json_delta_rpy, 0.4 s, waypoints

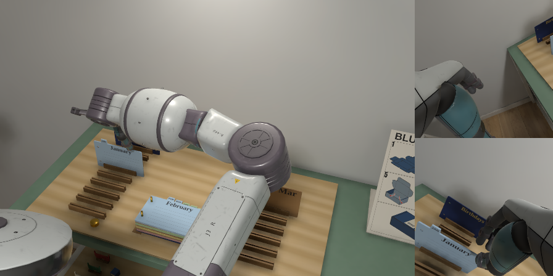R 817 38 151, 8 -2 -100, 99 -14 8, 13, tips 21 41 153, 34 75 155, 9 75 155. L 632 493 243, 0 0 -100, -100 0 0, 119, tips 21 13 152, 30 -130 154, 6 -130 154. Base. Camera -190 -407 985, 78 16 -61, 21 -98 1

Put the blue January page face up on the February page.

{"right": {"position": {"x": 0.6, "y": 0.0, "z": -33.0}, "rotation": {"roll": -0.1, "pitch": -0.1, "yaw": 0.0}, "thumb": {"thumb_x": 0.1, "thumb_y": 0.0, "thumb_z": 0.0}, "middle": {"middle_x": 0.0, "middle_y": -0.1, "middle_z": 0.0}}, "left": {"position": {"x": -0.4, "y": 0.3, "z": 0.1}}}
